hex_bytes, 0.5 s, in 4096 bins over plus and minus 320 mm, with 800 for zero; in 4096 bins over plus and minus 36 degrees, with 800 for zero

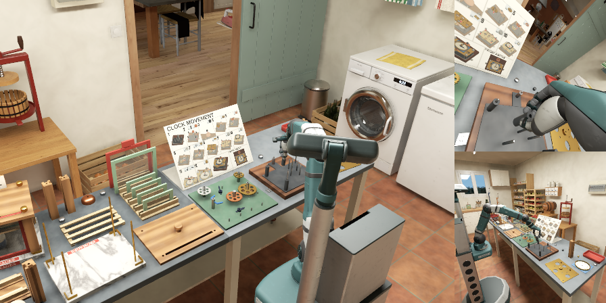R 291 1033 1632, 0 100 -1, -4 1 100, 9, tips 15 35 124, 21 58 125, 4 59 126. Base. Camera 1186, 2 53 85, 100 -3 0

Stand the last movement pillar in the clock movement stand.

680A5E7F5807800908FFF800800800800800800800800800800800800
